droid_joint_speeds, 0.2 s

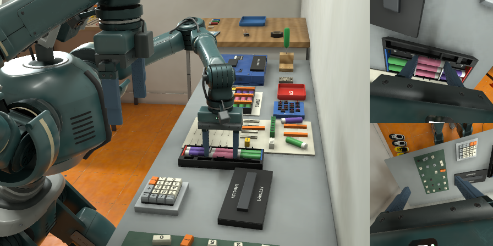R joints 160 52 -117 102 -44 112 -131, 319 -264 327, 0 0 -100, 0 100 0, 110. L joints 108 43 -107 115 -79 80 -20, 404 153 35, 0 -1 -100, -100 -2 0, 64. Torso joints 263. Base. Camera 564 -907 577, -21 89 -39, 98 22 -4

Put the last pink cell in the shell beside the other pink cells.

[0.00, 0.00, 0.00, 0.00, 0.00, 0.00, 0.00, 0.00, 0.00, 0.00, 0.00, 0.00, 0.00, 0.00, 0.00, 0.51, 0.000, 0.000, 0.000, 0.00]
